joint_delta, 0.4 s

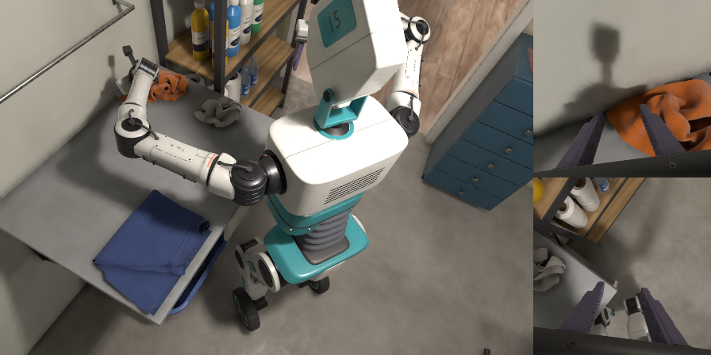R joints 114 41 -84 105 -71 104 -86, 423 -172 403, 9 0 -100, -45 -89 -4, 60. L joints 89 43 -98 70 -120 55 -121, 721 380 222, 61 20 -77, 34 -94 2, 60. Torso joints 335. Base. Camera -340 497 1201, 44 -35 -83, -47 -88 12

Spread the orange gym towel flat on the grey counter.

L488506501498497481503500 B500500500
